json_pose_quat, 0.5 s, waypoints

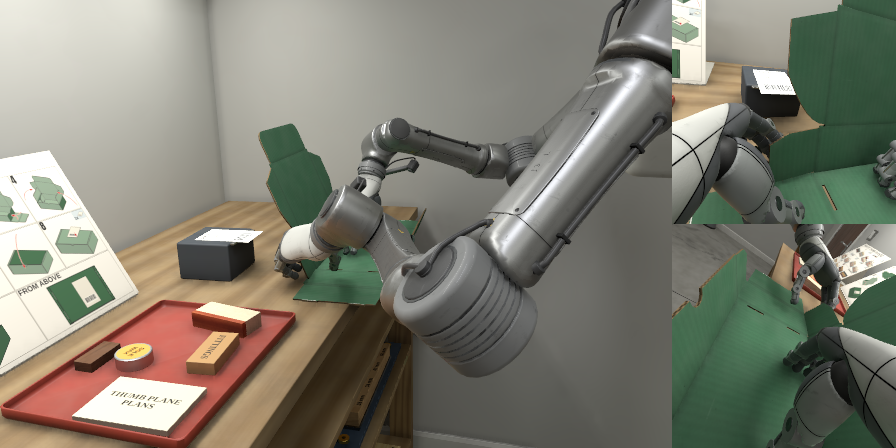R 621 -117 866, 2 4 -100, 7 100 4, 104, tips 9 -10 133, 24 112 135, 7 113 135, -11 113 131. L 622 101 887, 15 -69 -71, -98 -21 0, 53, tips 13 -16 134, 25 -86 135, 6 -85 135, -12 -87 132. Base. Camera 126 950 1226, 45 -85 -26, -89 -46 -4
{"right": {"position": [0.621, -0.117, 0.866], "rotation": [0.007, 0.035, 0.999, 0.018], "gripper": 0.104, "thumb": [0.009, -0.010, 0.133], "index": [0.024, 0.112, 0.135], "middle": [0.007, 0.113, 0.135], "ring": [-0.011, 0.113, 0.131]}, "left": {"position": [0.622, 0.101, 0.887], "rotation": [0.240, 0.720, -0.581, 0.295], "gripper": 0.053, "thumb": [0.013, -0.016, 0.134], "index": [0.025, -0.086, 0.135], "middle": [0.006, -0.085, 0.135], "ring": [-0.012, -0.087, 0.132]}, "base": [0.000, 0.000, 0.000]}

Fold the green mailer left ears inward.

{"right": {"position": [0.620, -0.116, 0.853], "rotation": [0.000, 0.033, 0.999, 0.009], "gripper": 0.092, "thumb": [0.010, -0.004, 0.135], "index": [0.025, 0.112, 0.134], "middle": [0.006, 0.113, 0.136]}, "left": {"position": [0.586, 0.046, 0.894], "rotation": [0.255, 0.711, -0.574, 0.315], "index": [0.025, -0.085, 0.135]}}
